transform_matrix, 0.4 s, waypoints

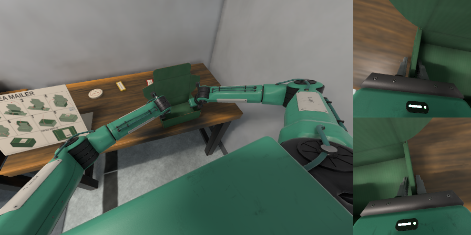R 618 -380 814, 46 -6 -88, -7 -100 3, 21. L 638 -139 813, 47 1 -88, -4 -100 -3, 25. Base. Head -24 52. Camera 124 -33 1445, 56 -25 -79, -41 -91 0
right matrix: 0.884 -0.072 0.462 0.618 -0.048 -0.997 -0.064 -0.380 0.465 0.035 -0.885 0.814; gripper: 0.021
left matrix: 0.881 -0.041 0.472 0.638 -0.049 -0.999 0.006 -0.139 0.471 -0.028 -0.882 0.813; gripper: 0.025
base: 0.000 0.000 0.000
head: -0.417 0.907

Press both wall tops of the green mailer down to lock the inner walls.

right matrix: 0.881 -0.120 0.457 0.612 -0.091 -0.992 -0.084 -0.375 0.464 0.033 -0.885 0.816; gripper: 0.011
left matrix: 0.878 -0.089 0.470 0.645 -0.093 -0.996 -0.015 -0.134 0.470 -0.030 -0.882 0.817; gripper: 0.016
head: -0.415 0.906
